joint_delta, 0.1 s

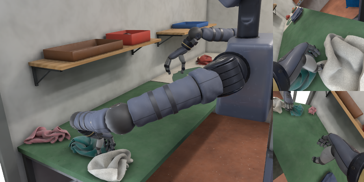R joints 105 80 -95 127 86 -61 19, 450 -270 283, 0 0 -100, 87 50 0, 52, tips 15 13 125, 21 81 126, 4 80 125, -12 81 122, -27 83 110. L joints 67 41 -87 61 119 -69 -94, 556 240 22, 0 0 -100, 20 98 1, 37, tips 15 -21 125, 21 -73 125, 4 -73 125, -12 -74 122, -27 -76 109. Torso joints 726. Base. Camera -128 993 647, 53 -79 -32, -84 -54 -5

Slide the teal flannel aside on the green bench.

R500500500500500500500501t500500500m500500500r500500500l500500500 L494496501492499501494501t500500500i500500500m500500500r500499500l500499500 B500500500
